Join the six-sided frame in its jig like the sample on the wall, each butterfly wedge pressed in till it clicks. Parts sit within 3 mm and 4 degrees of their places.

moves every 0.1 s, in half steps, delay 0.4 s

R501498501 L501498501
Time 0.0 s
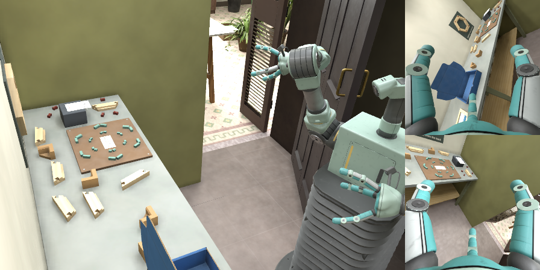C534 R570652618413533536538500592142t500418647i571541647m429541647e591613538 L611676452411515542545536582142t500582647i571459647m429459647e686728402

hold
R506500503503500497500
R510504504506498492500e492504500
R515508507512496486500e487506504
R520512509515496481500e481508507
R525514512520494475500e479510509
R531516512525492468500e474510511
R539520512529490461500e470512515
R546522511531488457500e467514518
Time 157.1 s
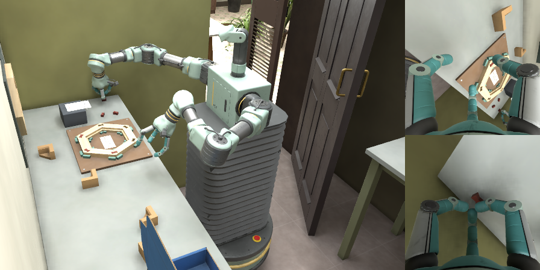C534 R378743712498595532429521433005t500486632i511506632m496502632e442686728 L458721566442581488429443458083t500549646i543475646m457475647e524684512

R504526499t500505499i495497499
R504522499t500502499i498499498
R503518500t500503498i496498497m505498497
hold
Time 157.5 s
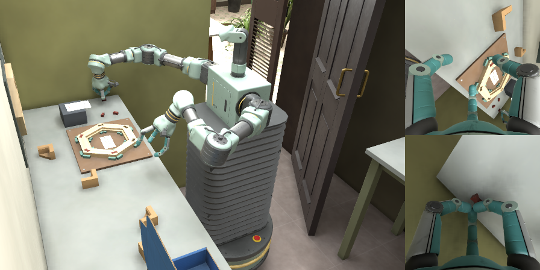C534 R378744712498595532429521432001t500490633i509505633m496502633e442687728 L458721566442581488429443458083t500549646i543475646m457475647e524684512

R503516503m504498498
Ri497499499
hold
Rt500505497i495498497m506497497
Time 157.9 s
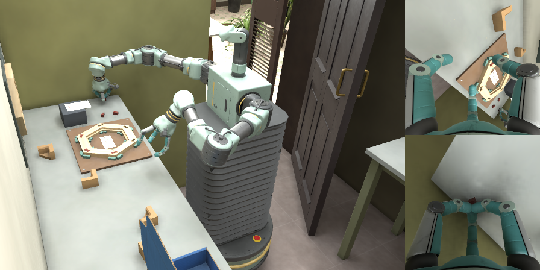C534 R378747712497595531429520432000t500491633i507503632m495502632e441689728 L459721566442580488429443458083t500549646i543475646m457475647e524684512

R503512506i494498496m507497496
R503508506t500499499i500501499m500501499
R503500506t500489501i510507501m489507501
R503492506t500483501i516511502m482511502
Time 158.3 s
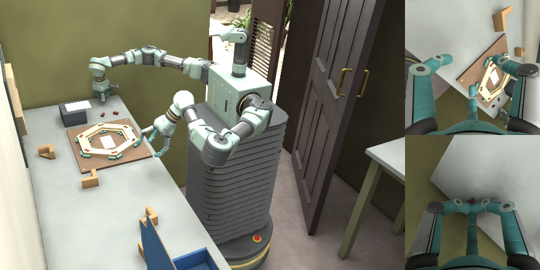C534 R378747711497595531429520432000t500491633i507502632m495502632e441689728 L458721566442580488429443458083t500549646i543475646m457475647e524684512

R503480503t500483501i518512502
R503464497t500489500i516511502m488507501
R504456493500500500500t500496500i511507501
R505472487i502501501m498501500
R506496486t500501500i498498500
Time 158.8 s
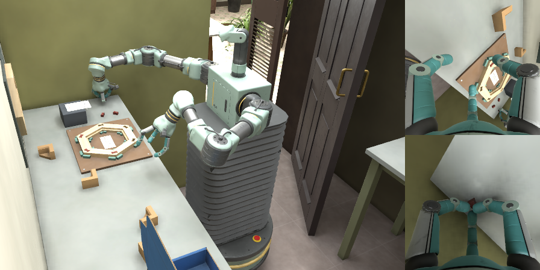C534 R378747712498595531429521432014t500482633i512506630m488507631e441689728 L458721566442581488429443458083t500549646i543475646m457475647e524684512

hold
R503506494
hold
hold
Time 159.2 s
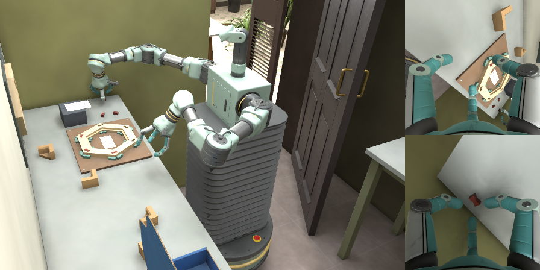C534 R378742711498595531429521433042t500472633i527516632m476513633e441686728 L458721566442581488429443458083t500549646i543475646m457475647e524684512

hold
hold
hold
hold
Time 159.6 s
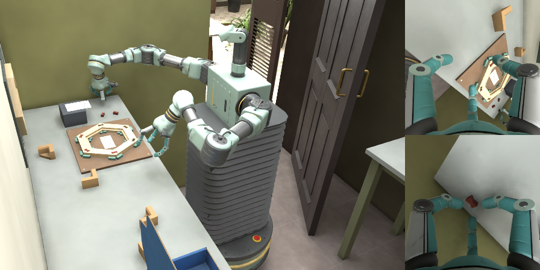C534 R378744710498595531429521433039t500473633i524514632m476513633e441686727 L458721566442581488429443458083t500549646i543475646m457475647e524684512

R506504506500512500500t500505500i496498500m505498500
R508512512500522500500
R510520516500522500500i496498500m505498500
R507524513t500503500i496498500m505497500
R504522510t500503500i496498500m504497500
R503516506i496498500m504497500
Rt500503500i496498500m504498501
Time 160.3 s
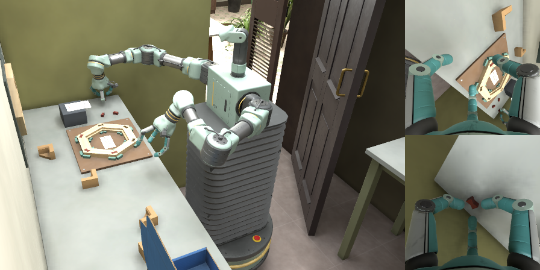C534 R379745711500595531426521437032t500477633i522512632m479512633e441687727 L458721566442581488429443458083t500549646i543475646m457475647e524684512

R506508503500500500500t500504500i496498500m503500502
R504506502t500504500i496498500m502501503
Rt500499499i496497500m502501503
R504504502i500499500
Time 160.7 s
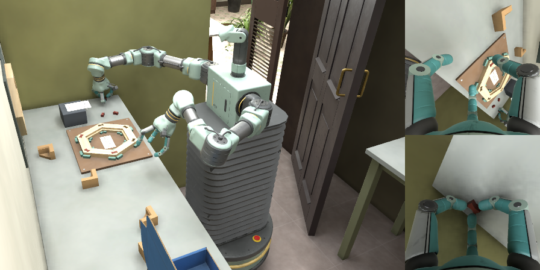C534 R379748713501595531422520441022t500480633i517510632m485507631e441689727 L458721566442581488429443458083t500549646i543475646m457475647e524684512

R504502502m502500503
R504496502i500501500m503501503
R504488502
R504476502m503501502
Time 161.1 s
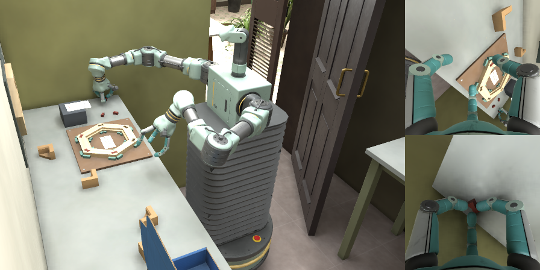C534 R379748713501595531422520441016t500482633i514508633m488505630e441690728 L458721566442580488429443458083t500549646i543475646m457475647e524684512

R504466502m503500501
R504464499m504498500
R504470499m504498500
Rt500502500i498498499m501500500
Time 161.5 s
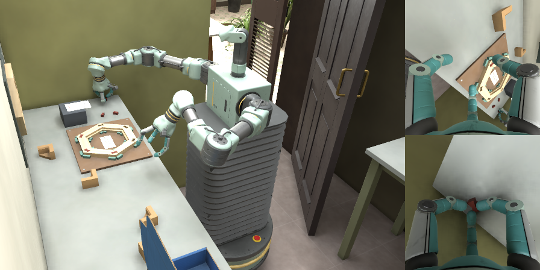C534 R379748713501595531422520440015t500480632i515508633m491504631e441689728 L458721566442581488429443458083t500549646i543475646m457475647e524684512

R503490500t500504499i495497497m502499498
Rt500506500i495497499m501499500
hold
Rt500504501i497498501m501499501
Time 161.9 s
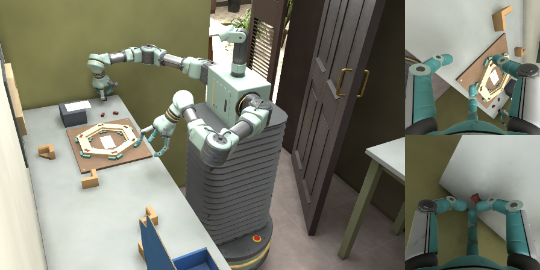C534 R379743713501595531422520441013t500480632i514509633m494503632e442686728 L458721566442581488429443458083t500549646i543475646m457475647e524684512

Rt500504501i496498501
R503498500t500505500i496498500
R503508500t500505500i495497500
R503518500t500505500i495497499
